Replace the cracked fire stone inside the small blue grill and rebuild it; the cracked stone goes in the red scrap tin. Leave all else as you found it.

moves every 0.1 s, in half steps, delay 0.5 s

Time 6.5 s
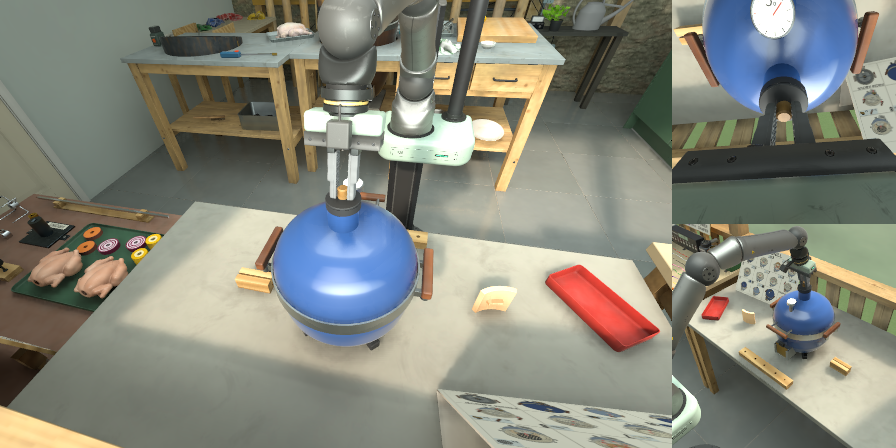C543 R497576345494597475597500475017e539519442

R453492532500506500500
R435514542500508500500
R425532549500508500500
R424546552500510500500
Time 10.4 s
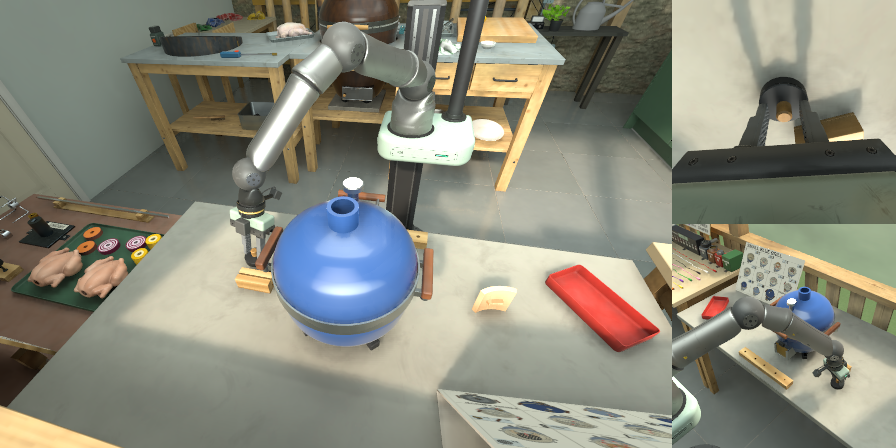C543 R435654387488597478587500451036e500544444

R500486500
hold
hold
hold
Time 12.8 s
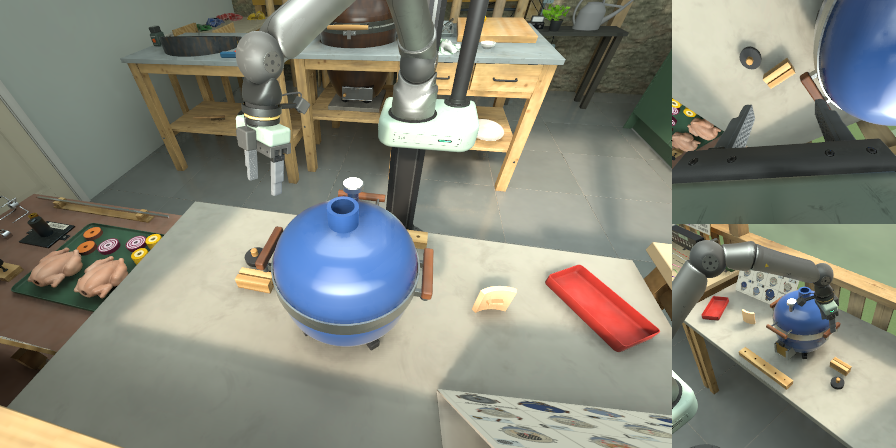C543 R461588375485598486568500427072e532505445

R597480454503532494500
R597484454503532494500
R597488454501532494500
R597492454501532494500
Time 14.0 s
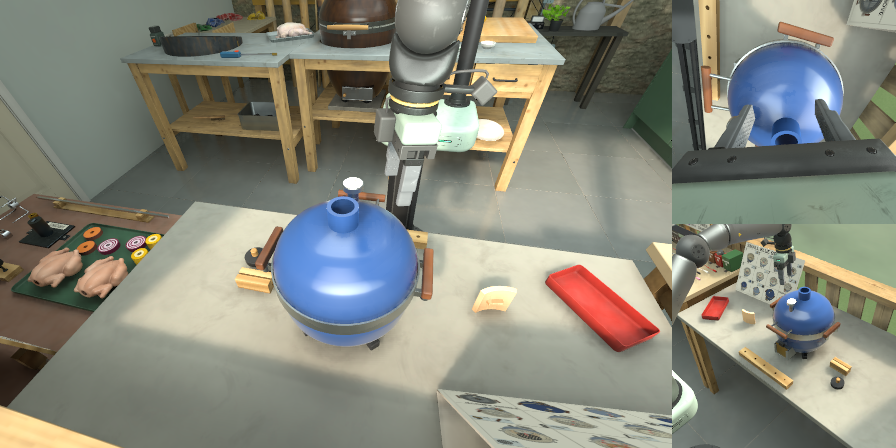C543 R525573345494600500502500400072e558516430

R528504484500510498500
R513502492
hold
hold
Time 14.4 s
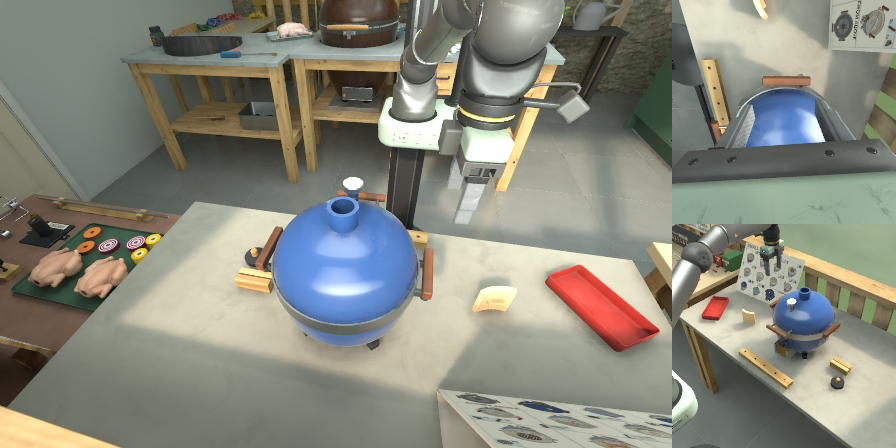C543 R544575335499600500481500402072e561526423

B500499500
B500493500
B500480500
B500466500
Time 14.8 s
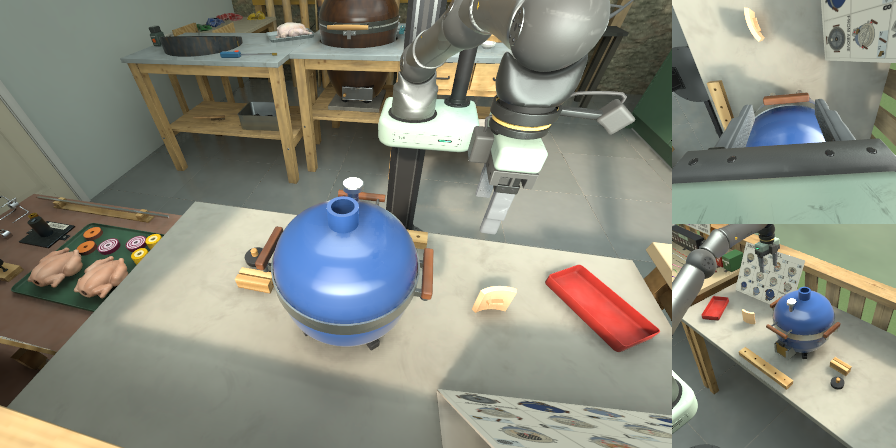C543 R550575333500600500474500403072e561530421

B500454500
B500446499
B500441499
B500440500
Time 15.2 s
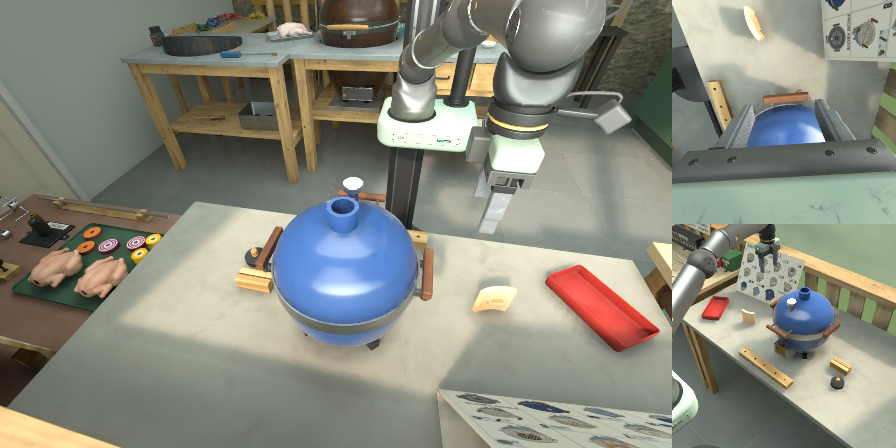C543 R547575333500600500475500403072e558530422

B500442500
B500449500
B501459500
B501471500
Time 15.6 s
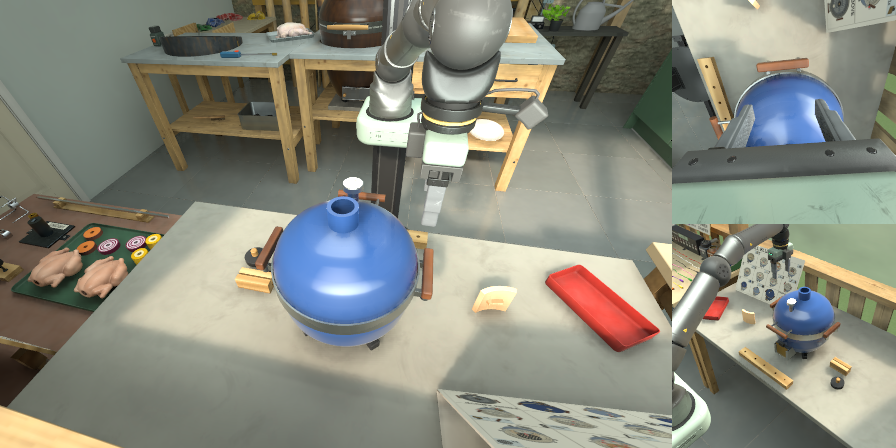C543 R523575339500600500474500403072e535530428

B499485499
hold
hold
hold
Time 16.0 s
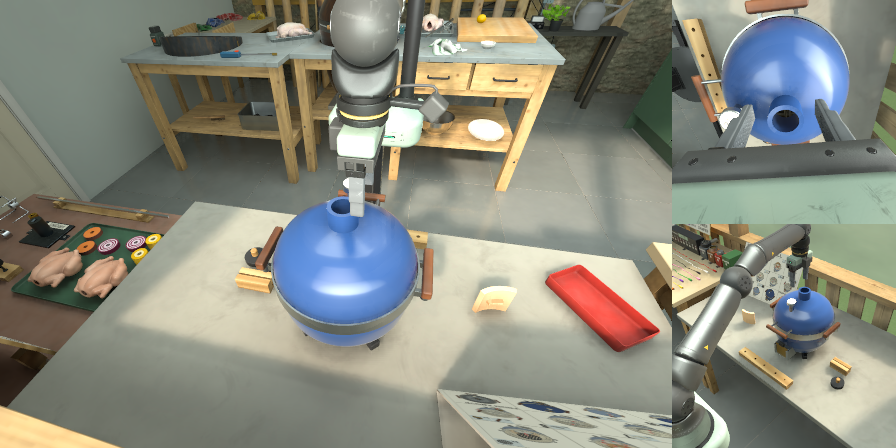C543 R501575345500600500474500403072e513530433

hold
hold
hold
hold
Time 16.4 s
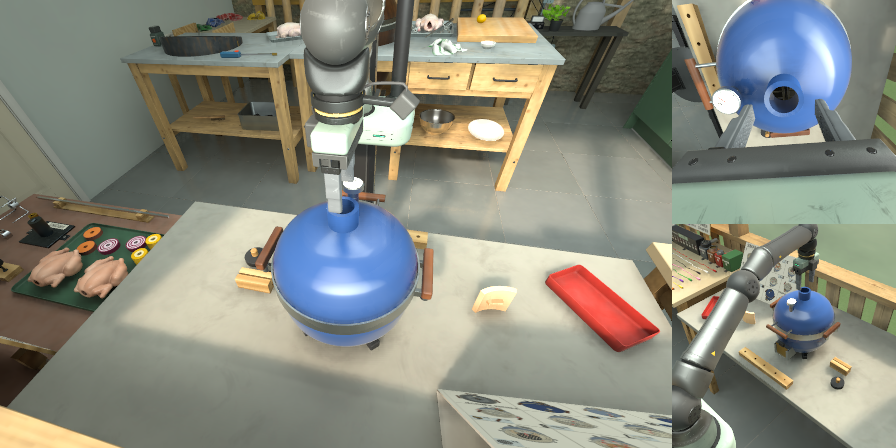C543 R498575346500600500474500403072e510530434

R498508502
R498518502
R498530502
R498542500500502500500
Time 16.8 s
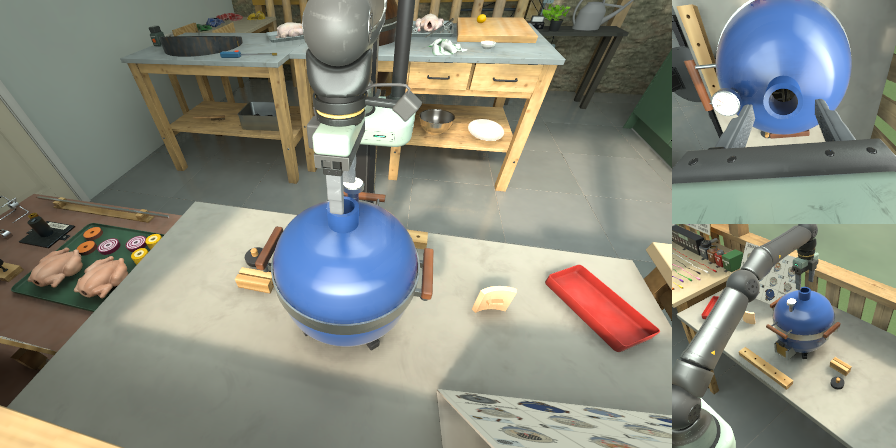C543 R498575346500600500474500403072e510530434

R500544500
R502540500
R500530500
R500518500
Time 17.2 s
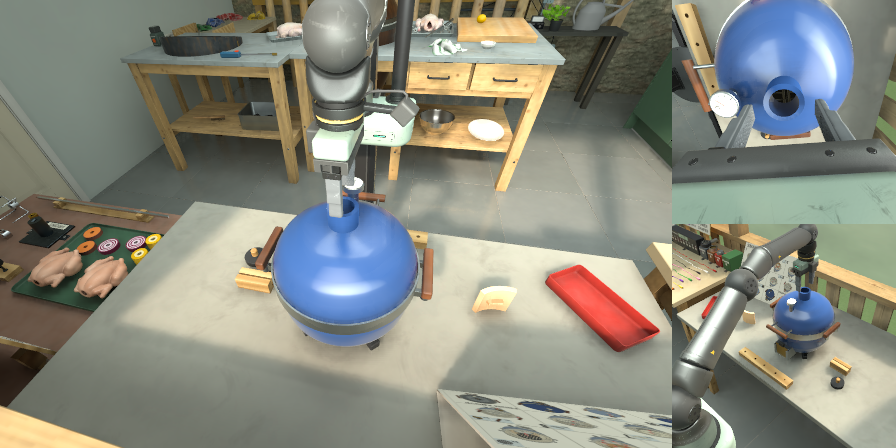C543 R497580346500600500474500403072e511528435

R500508500
R500502500
R498500500500500500460
R498500500500500500460
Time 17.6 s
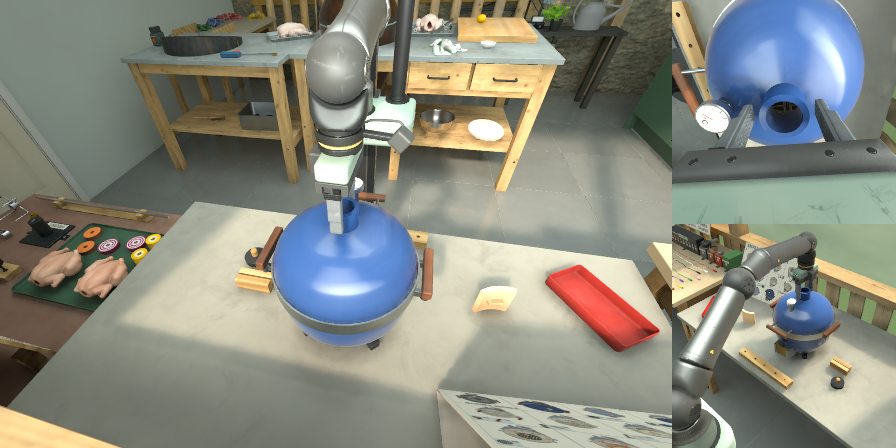C543 R497588346500600500473500404072e513528435

R500500500500500500460
R500500500500500500490
R500500500500500500490
R500500500500500500490
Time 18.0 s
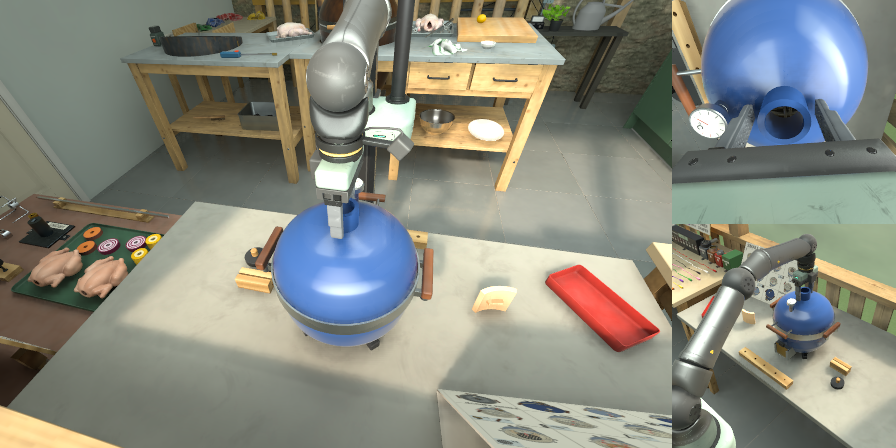C543 R497589346500600500473500404055e513528435

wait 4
R500494500
R500488500
R500478500
R500470500
R500460502
R500458504
R500444502
R497446504500498500500
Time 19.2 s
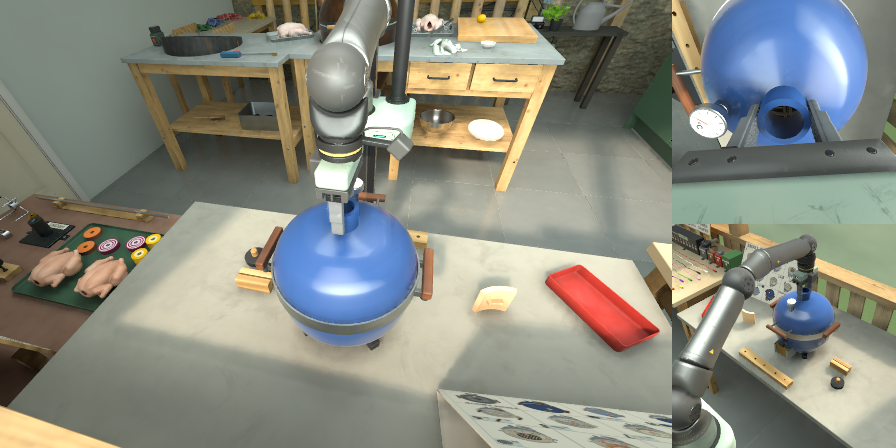C543 R497589346500600500473500404054e513528435

R480458515498494500500
R459474529500490500500
R441474542502488500500
R433472549502488500500
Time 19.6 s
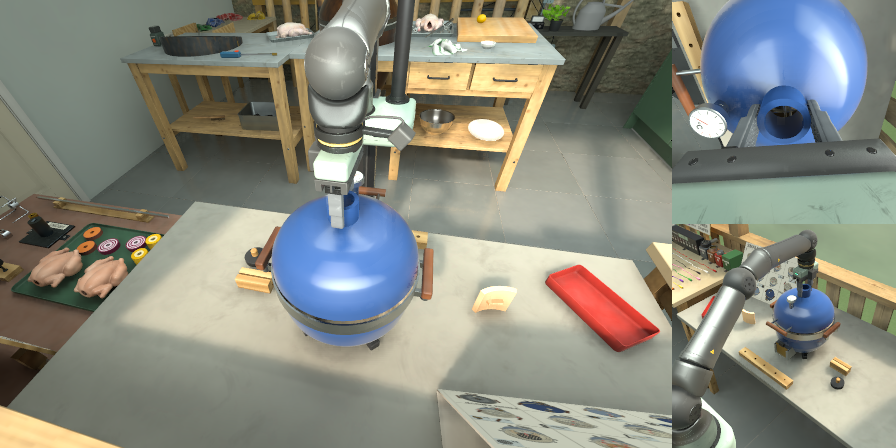C543 R497583346500600500473500404054e511528435

R430472551500488500500
R432474551500486500500
R430478549502486500500
R430480549502486500500
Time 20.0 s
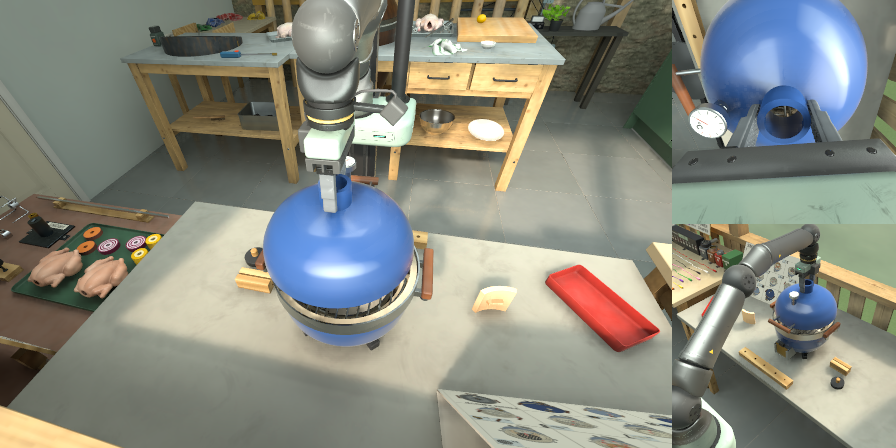C543 R491577350500600500480500402054e509521440

R428482549500486500500
R428482549500486500500
R428484549502486502500
R430488549502486502500
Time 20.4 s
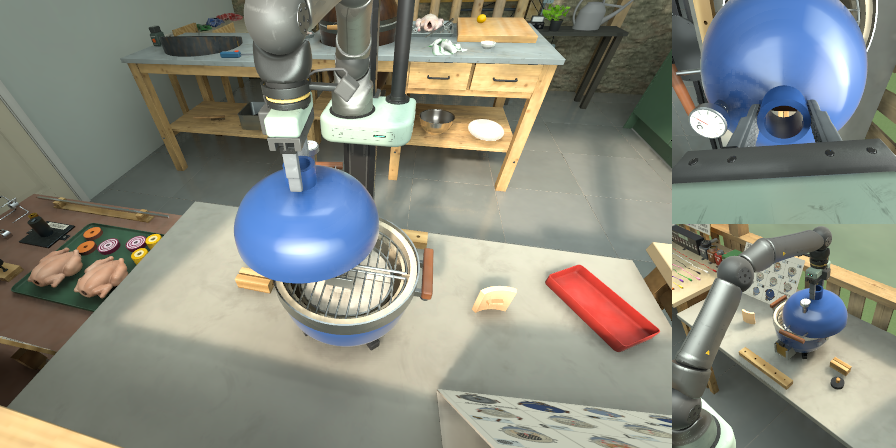C543 R473574362500600500493500400054e504511447

R430490551500486500500
R428492551502486500500
R428496549502486502500
R429500547502488502500
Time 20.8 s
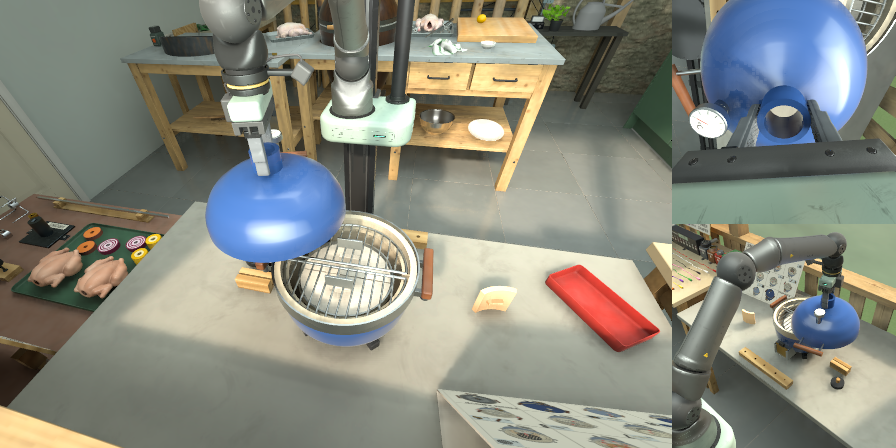C543 R459573371500600500504500400054e498505453

R431502549502486500500e475498509
R431504549500486500500
R431510549500488500500
R431514547502488502500
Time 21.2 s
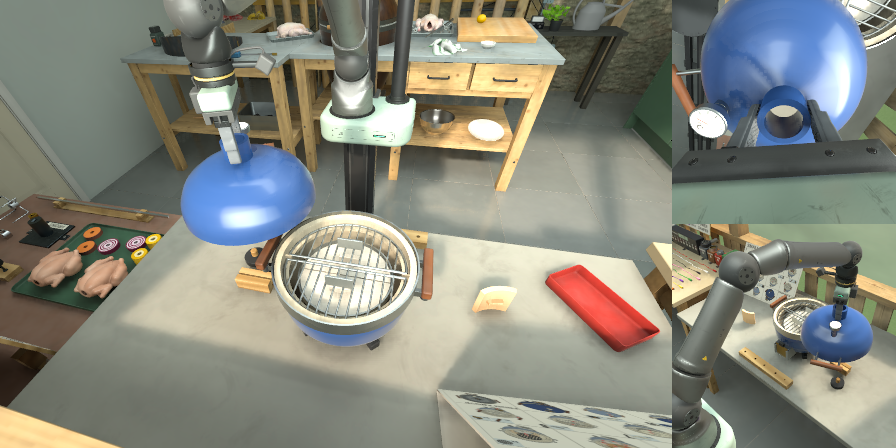C543 R441574382500600500518500402053e491502457

R433522547502486502500
R437528544500486502500
R441532542500488500500
R444540539502490500500
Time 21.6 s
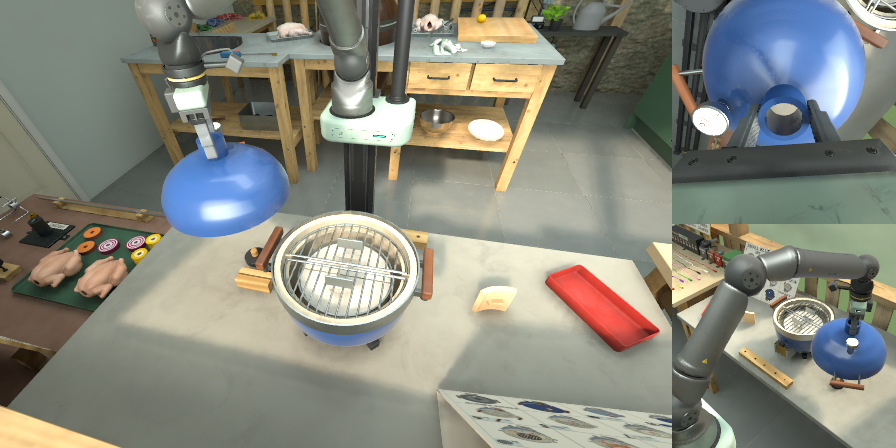C543 R428577392500600499528499404054e485502460

R450546534502490502500
R454552534502492502500
R459556529502494502500
R467562524502494500500
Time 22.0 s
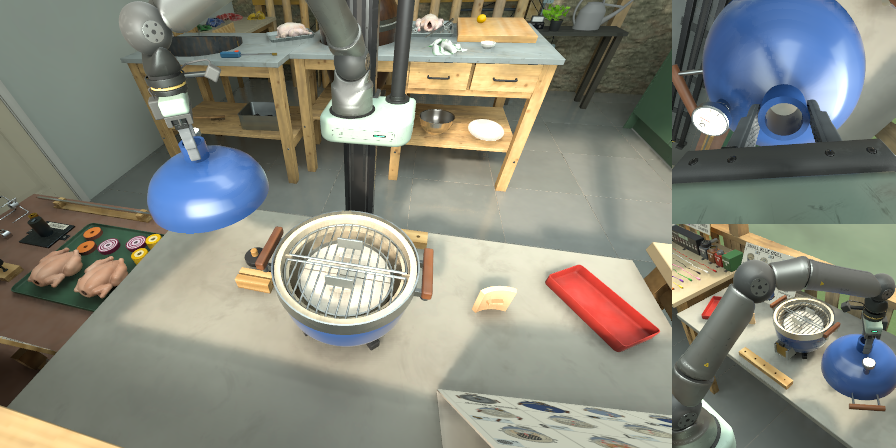C543 R413585401500600499539499408054e477504461

R474566519500494500500
R482570516500496500500
R487568512
R493562507502498502500
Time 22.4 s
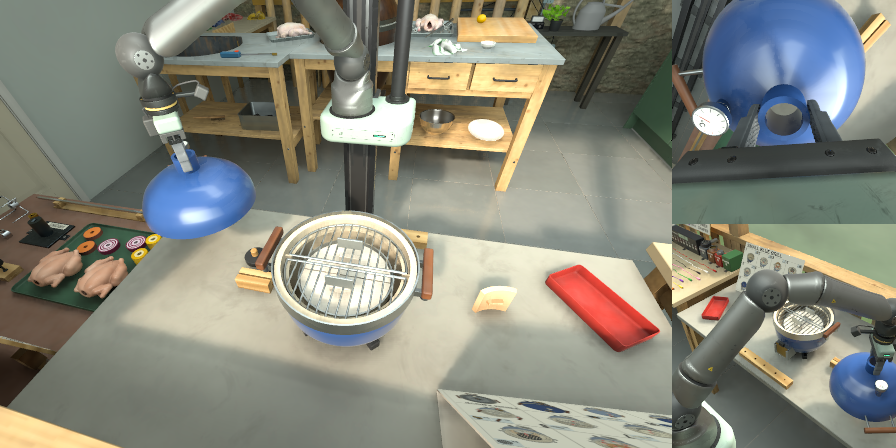C543 R402598408500600500546500411054e469509460

R497550504
R500538504
R502526502
R502516500
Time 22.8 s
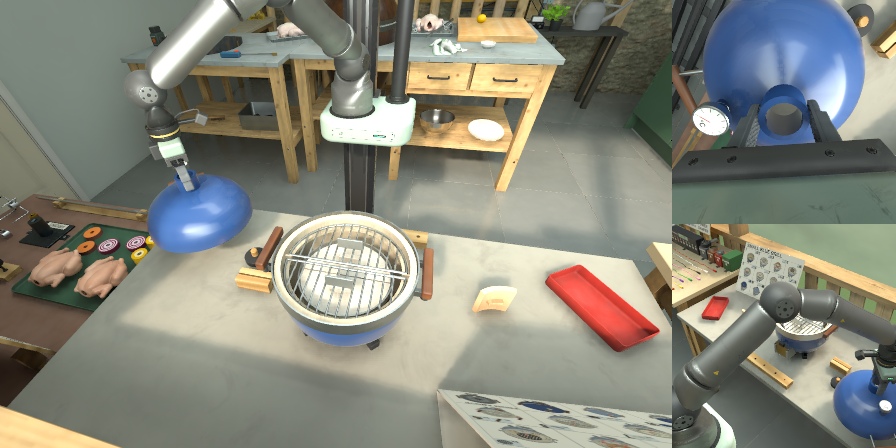C543 R396616412501600499550499413054e462516458

R500506500
R500500502
R500502502
R500514502500500500518
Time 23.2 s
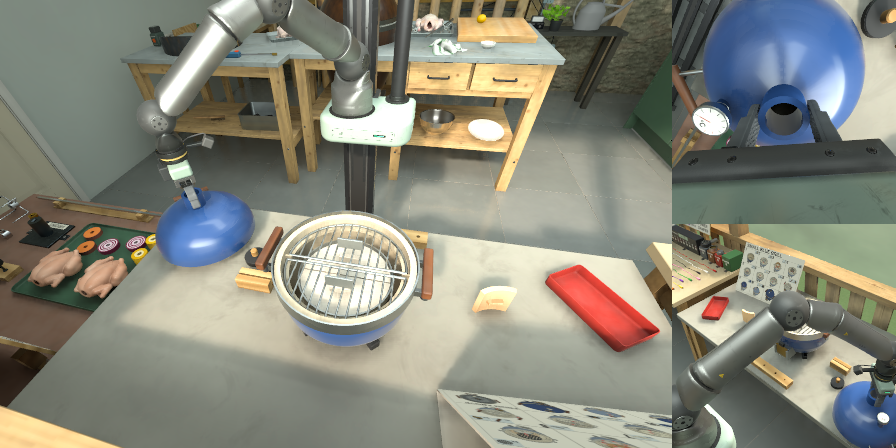C543 R395630413500600500550500414054e459522455

hold
hold
hold
hold
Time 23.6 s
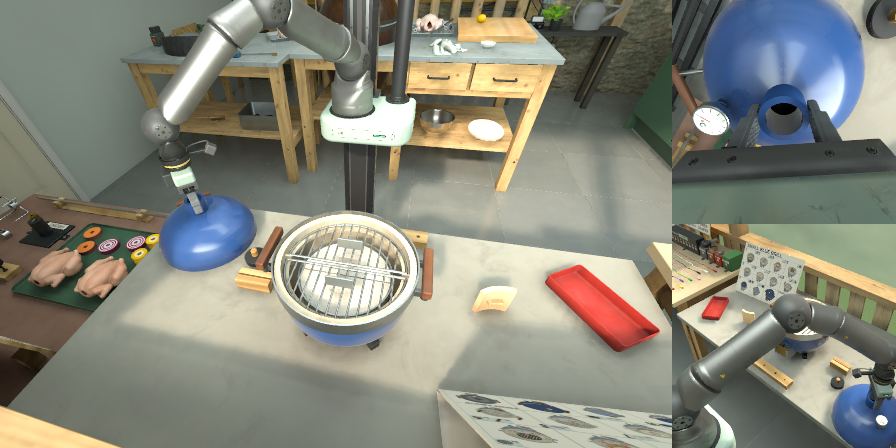C543 R395631413500600500550500414054e459523455

hold
hold
hold
R502500500
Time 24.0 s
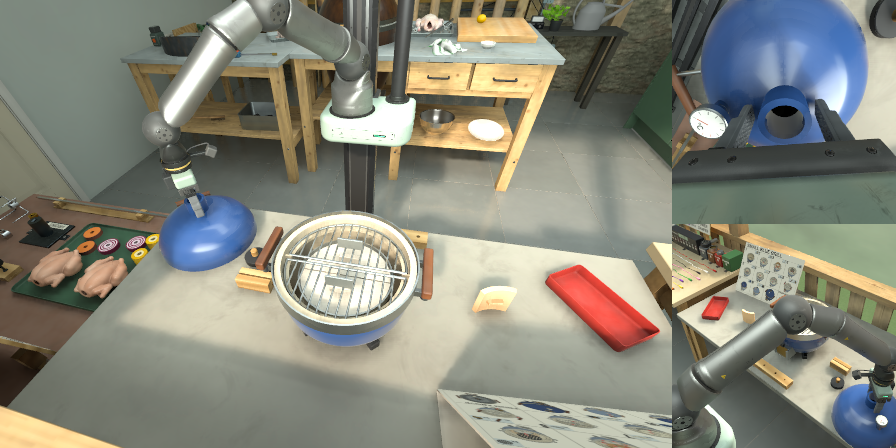C543 R395633413500600500550500414072e458524454

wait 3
R500488500
R500474500
R500456500
R502442500
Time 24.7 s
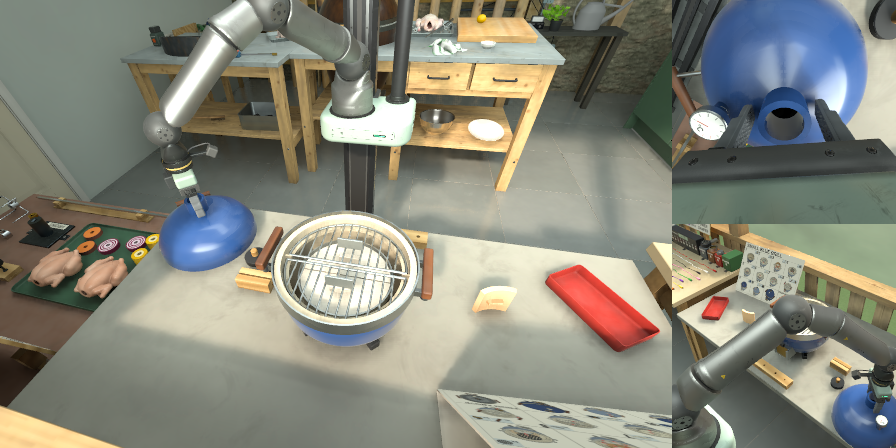C543 R396633413500600500550500414072e458524454

R509440495500498500500
R521446489500496502500
R543456476498492502500
R566462466496486502503
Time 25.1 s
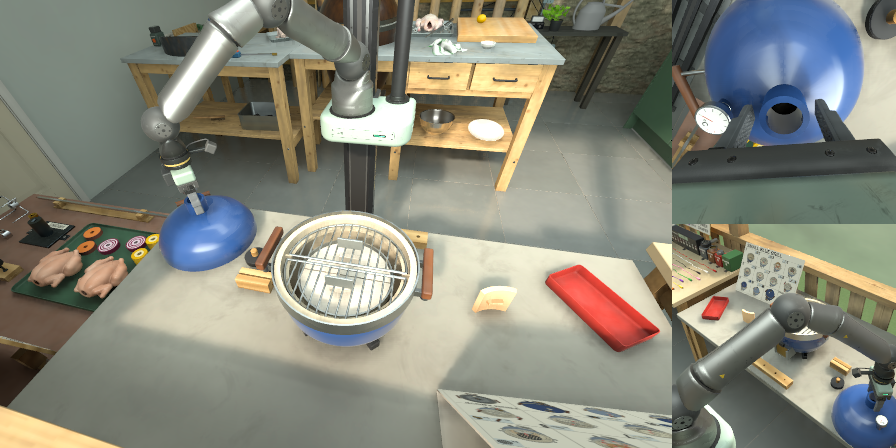C543 R396628413500600500550500414072e460521456

R581470458497482504500
R591476452497480506500
R595480450497480504500
R595482450497480504500
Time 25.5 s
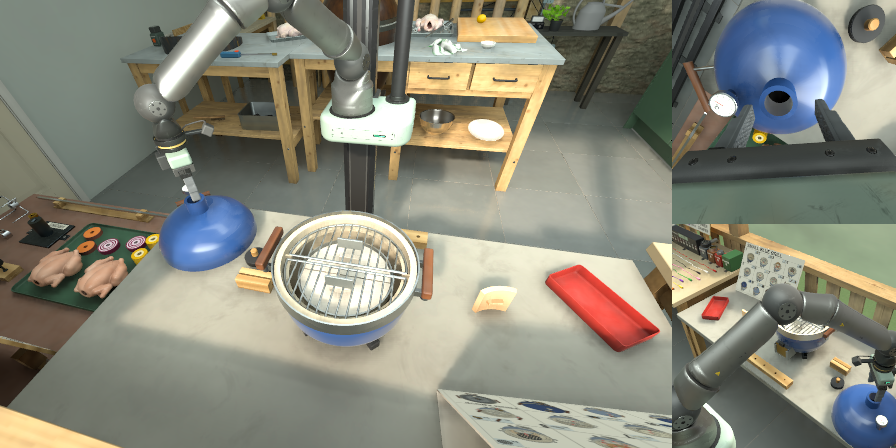C543 R403615409499600499554500416072e466513458

R595486450497480504500e558482497
R595490450495480505500e556486495
R595490450495480505500
R595492450495478505500
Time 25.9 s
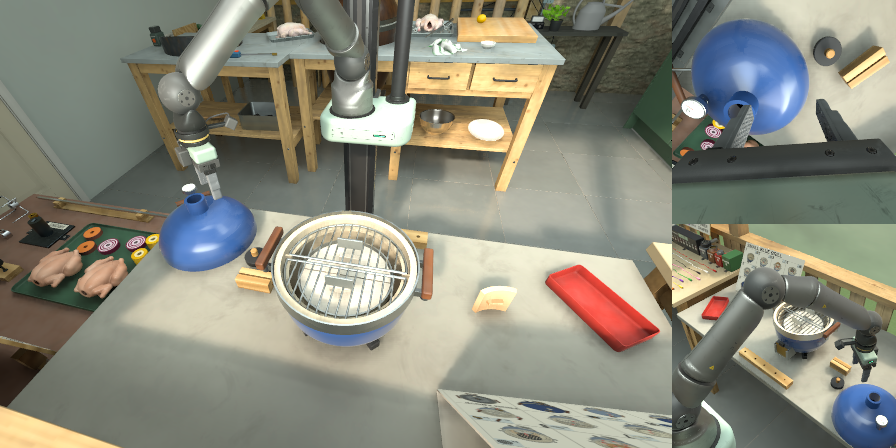C543 R420610400495600496565500424075e478506458

R596494448495478505500
R597494450494480503500
R597494450494480503500
R596496448494480503500
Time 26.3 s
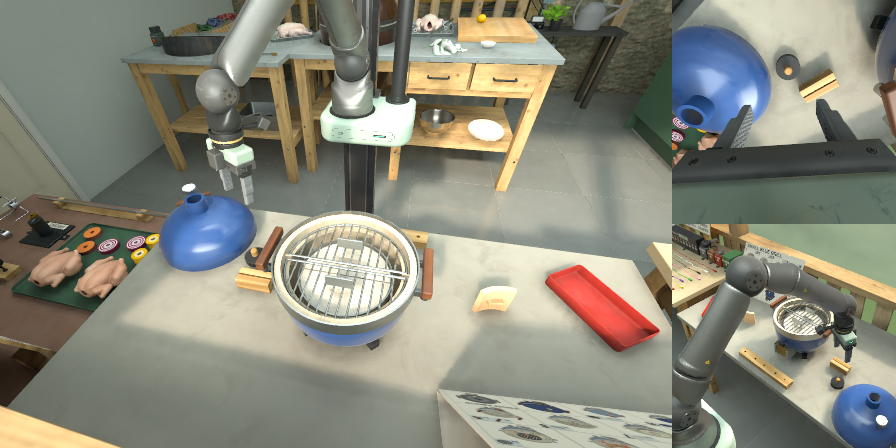C543 R441607389492599491576500435075e490502458

R598498447494480503500
R597498450494480503500
R595496450492480503500
R595498450492480503500
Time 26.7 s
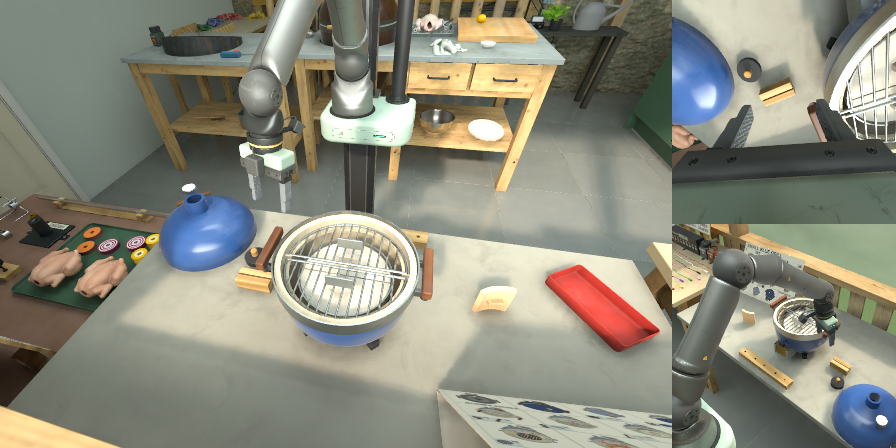C543 R462606378491599486585500448075e499501457

R583498457494482501500
R568500465496486500500
R545500476496490500500
R528500484498494500500
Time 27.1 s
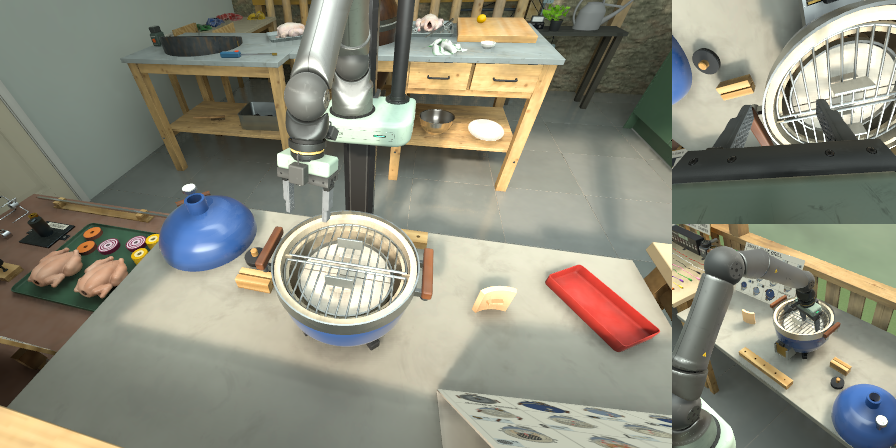C543 R484605367492598480592500462075e508503454

R511498493
R504500498500498500500
hold
hold
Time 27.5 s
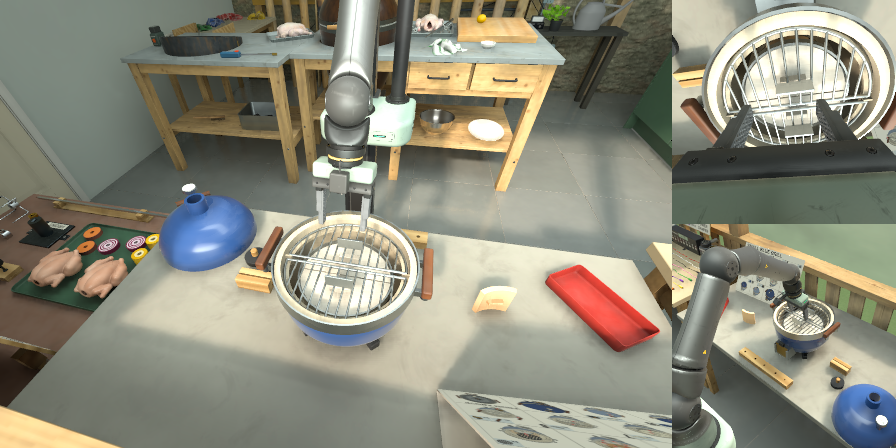C543 R499605359493597476596500472075e513505452

hold
hold
R498508502
R498516502
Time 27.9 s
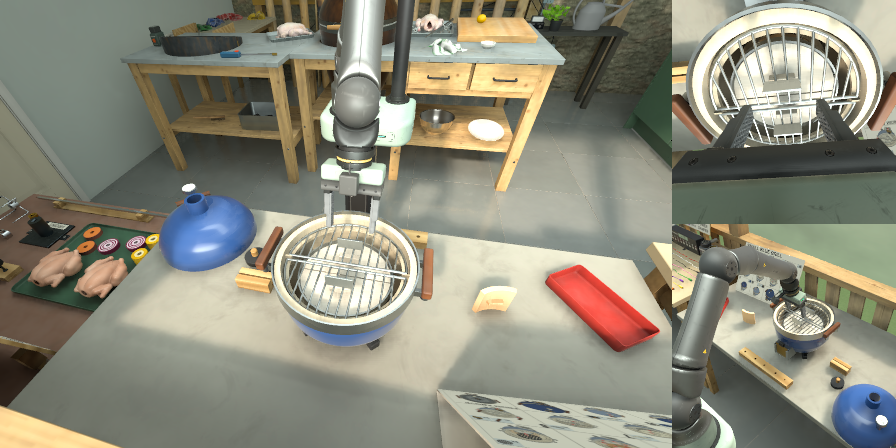C543 R501605358493597475597500474075e514506452

R498530500500498500500
R498542500
R498544500
R500538500
R500526500
R500516500
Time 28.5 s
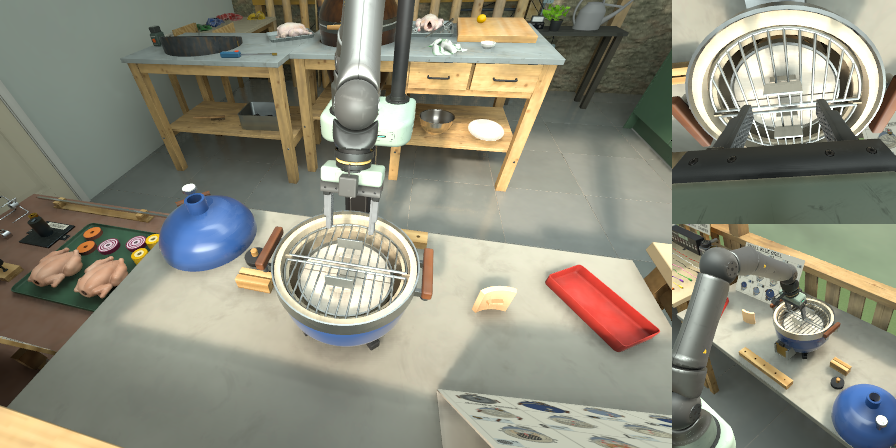C543 R500607358493597475597500474075e514507450

hold
R502502500
R502500500500500500460
R500500500500500500460
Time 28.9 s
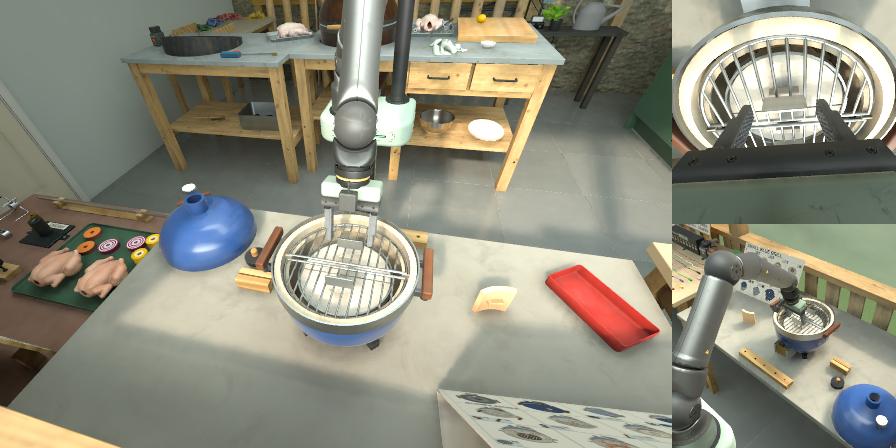C543 R500616358493597475597500475075e513510448

R500500500500500500460
hold
R500500500
hold
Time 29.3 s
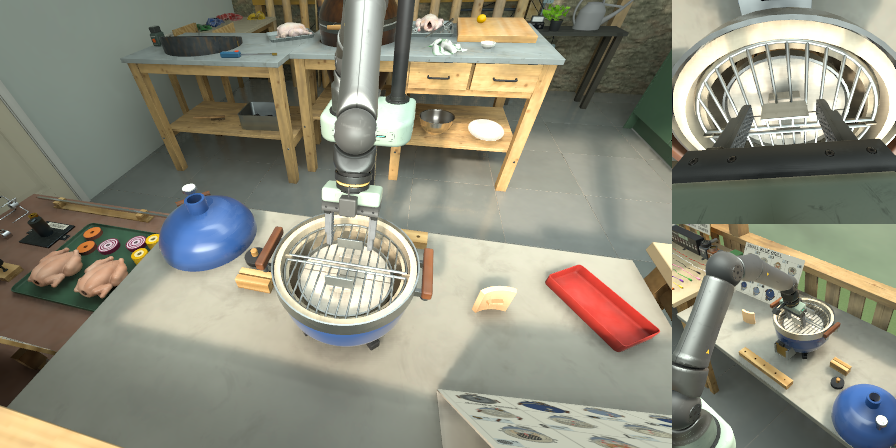C543 R500618358494597475597500475075e513511447

R500500500500500500460
R500500500500500500490
R500500500500500500490
R500500500500500500490
hold
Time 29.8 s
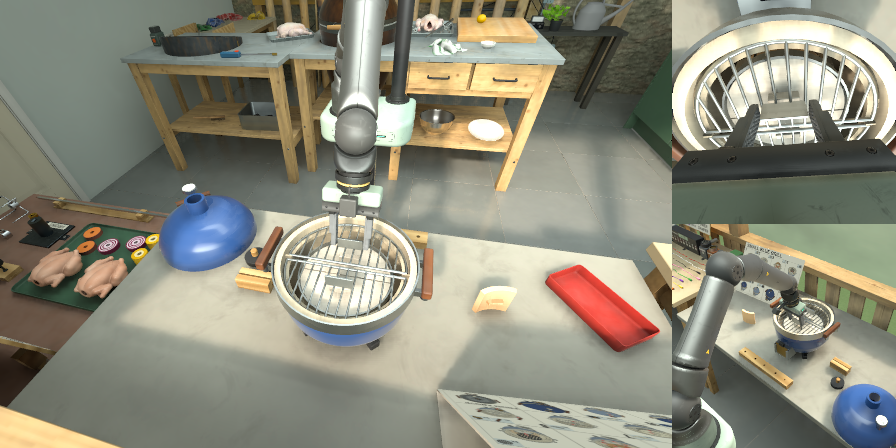C543 R500618358493597475597500475053e513511447

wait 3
R500496500
R500492500
R500482500
R500472500
R500458500
R498444502
R489436511498506500500
R478436521500516500500
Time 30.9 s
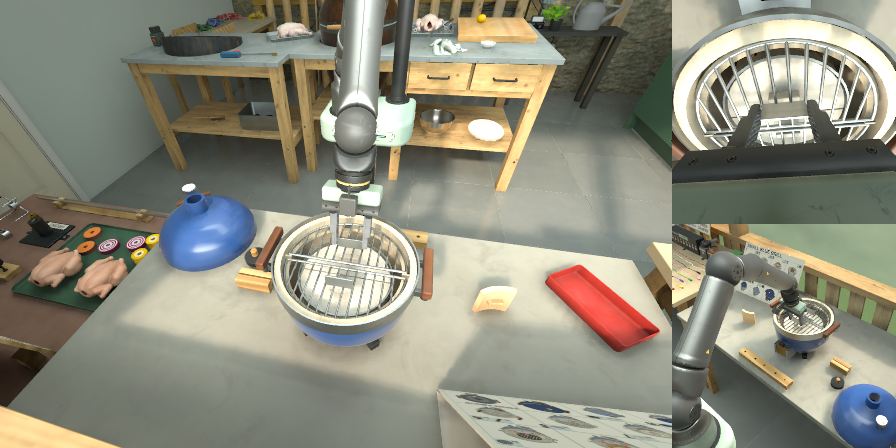C543 R500616358494597475597500475054e513510448

R462442537500524500500
R450452553500532500500
R447462559500536500500
R445470557502538500500
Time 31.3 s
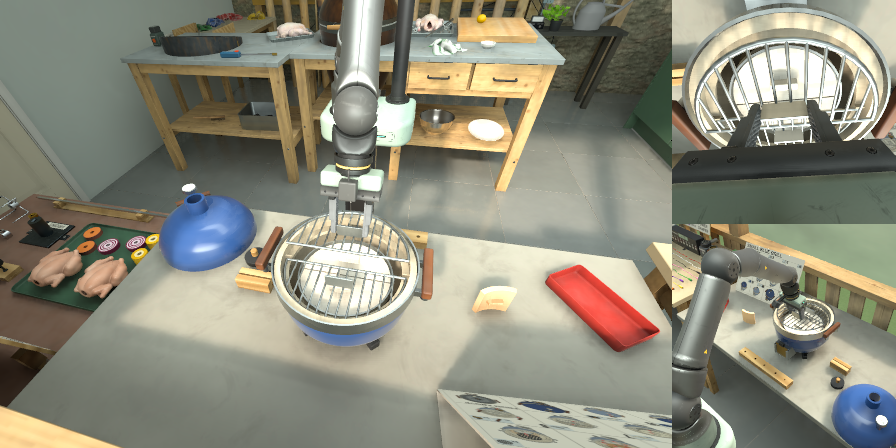C543 R499605359493596475596500473054e513505453

R445480557502538500500
R445486559500538500500
R445492559500536500500
R445500559500536500500
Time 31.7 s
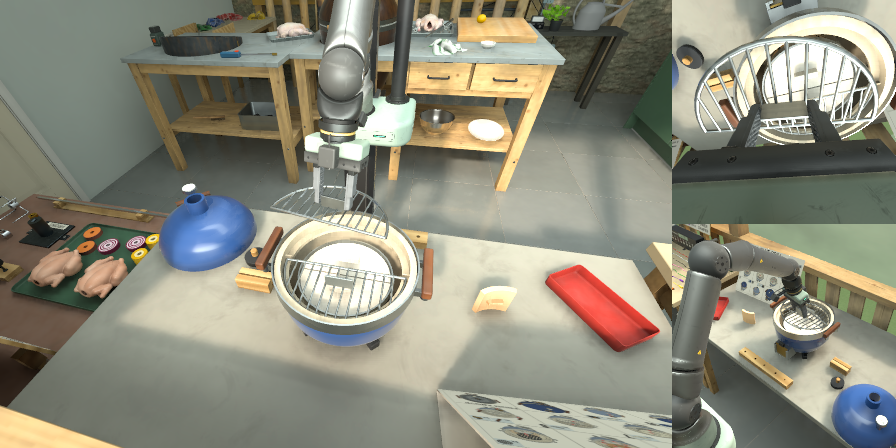C543 R489594369488596477588500452054e513496462

R443508559500538500500
R445514559500538500500
R445528559502536500500e504500498
R447542557502536502500e504508487
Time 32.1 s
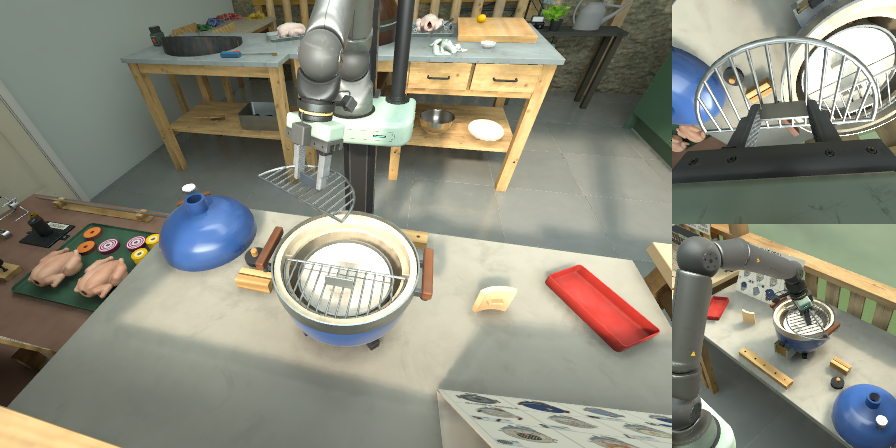C543 R477591382482597481570499429054e513492469

R454564552500534502500
R459580545500528500500
R471590530500518500500
R486592514500510500500
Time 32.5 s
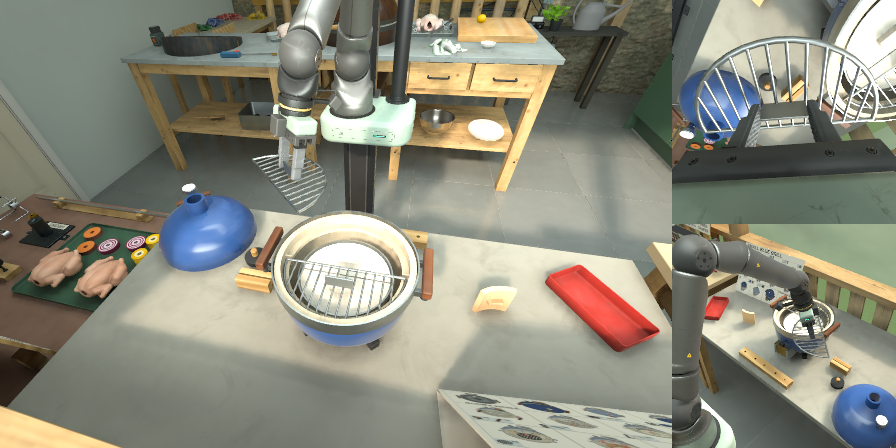C543 R463596397477597488544499410054e513490471

R497588506
R498582502
R500580502
R502578500
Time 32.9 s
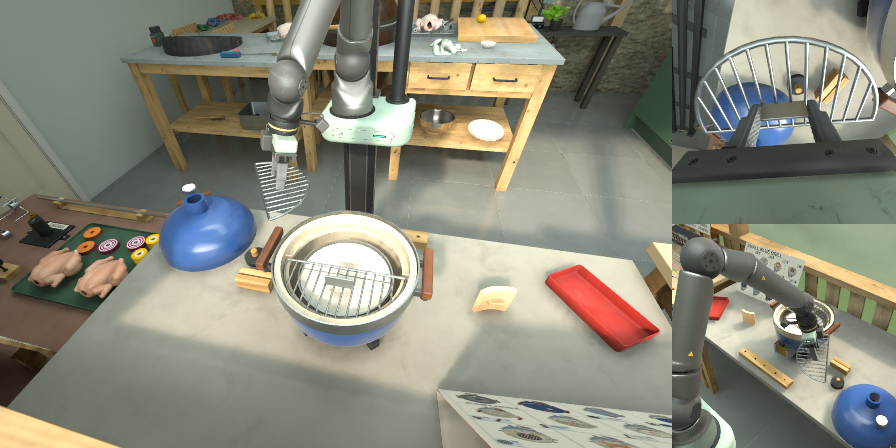C543 R456612405475597493528500404054e511495463

R502578500
R500576500
R500568500
R500558500
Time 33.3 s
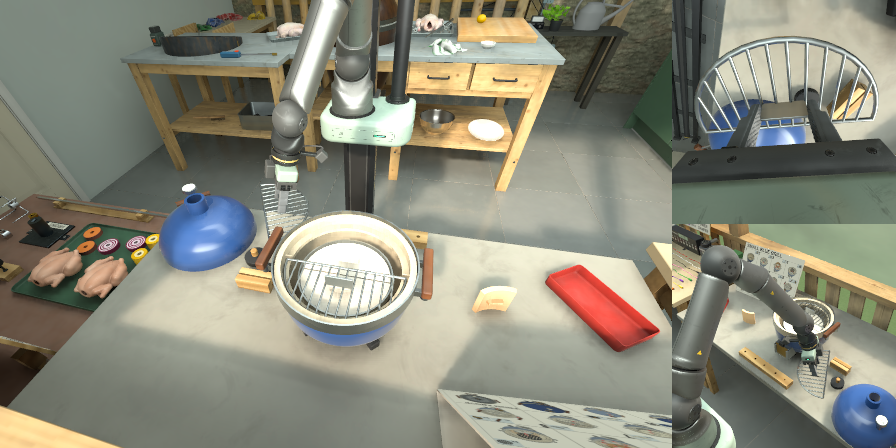C543 R455634406475597493526500403054e508505453

R502544500
R500528500
R500516500
R500512500
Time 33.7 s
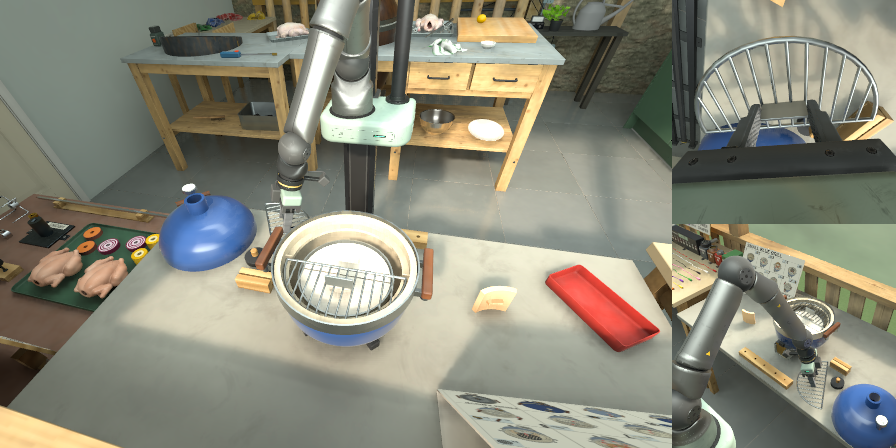C543 R455648406475597493526500403054e504515444

R500506500
R500504500500500500520
hold
hold
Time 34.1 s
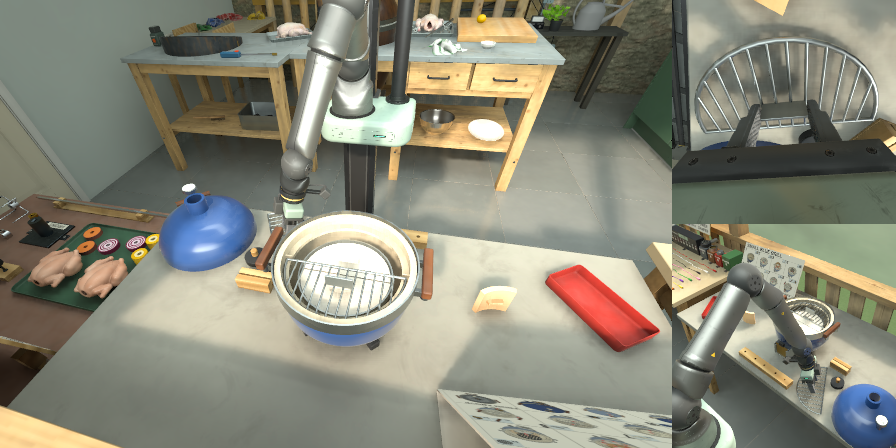C543 R455656406475597493526500403054e502520440

hold
hold
hold
R500490500
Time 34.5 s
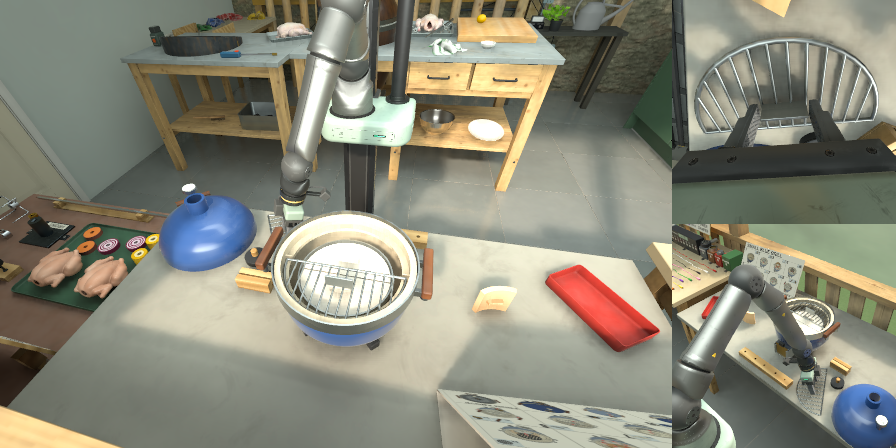C543 R455657406475597493526500403074e502521440

R500478500
R500458500
R502442500
R502424498
R503412496500498500500
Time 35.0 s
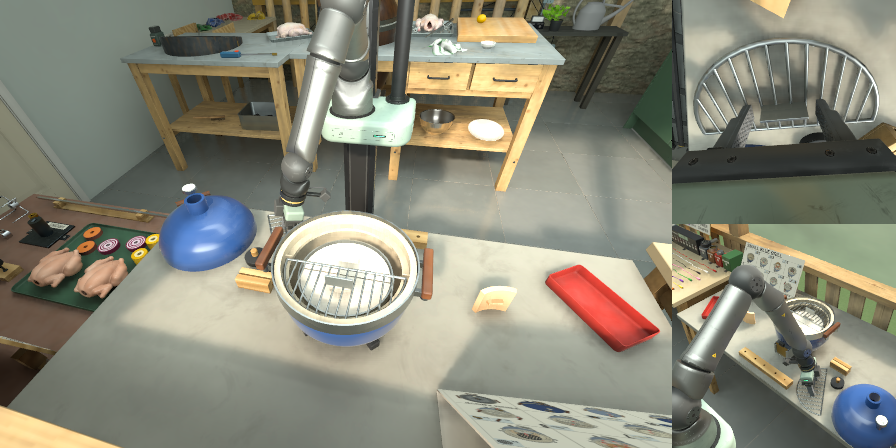C543 R455656406475597493526500403074e502521440

R506406485500494500500
R513406474502488500500
R521412459502484500500
R528418448500478500500
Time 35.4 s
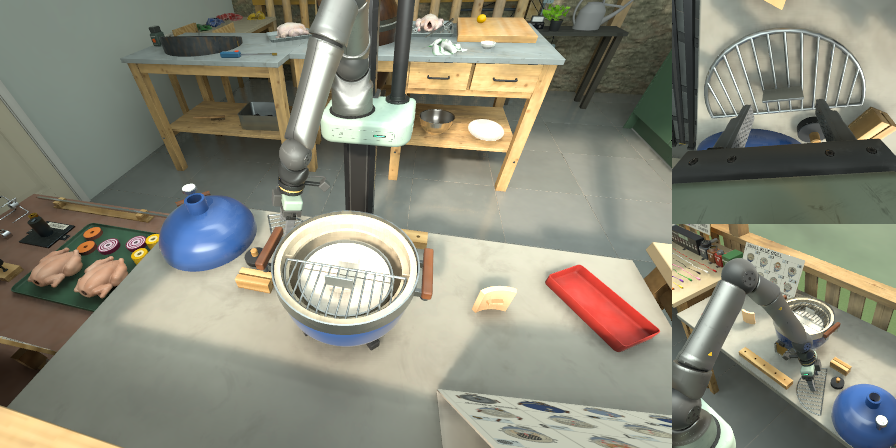C543 R456644405475597493526500404074e505512446

R534430435500472500500
R537440427500470500500
R542454418500466500500
R544462416500466500500
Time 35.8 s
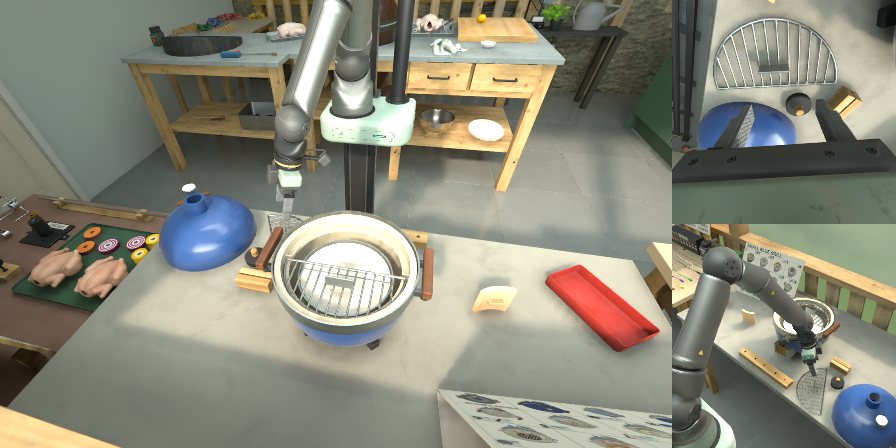C543 R459621398476597491536500407074e510502456

R544472416500466500500
R544478418498464500500
R544486418498464500500
R544490416500466500500
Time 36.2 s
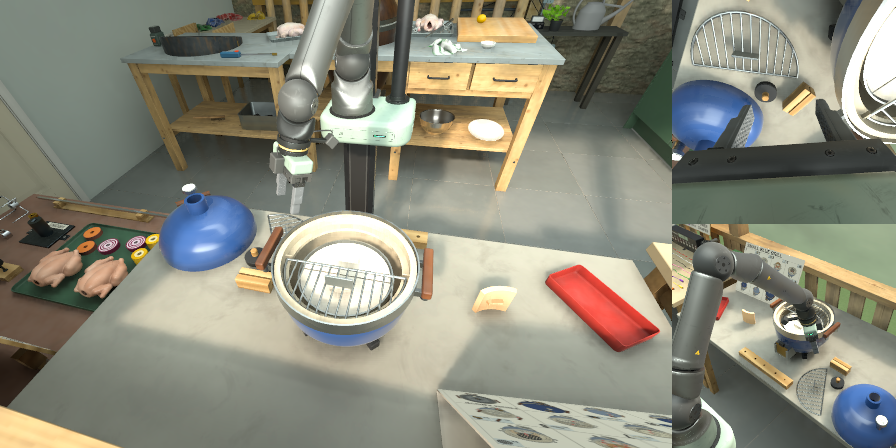C543 R468609382479597485558500418074e511500458

R544494416500466500500
R544496418498464500500
R544500420498464500500
R543504422500466500500
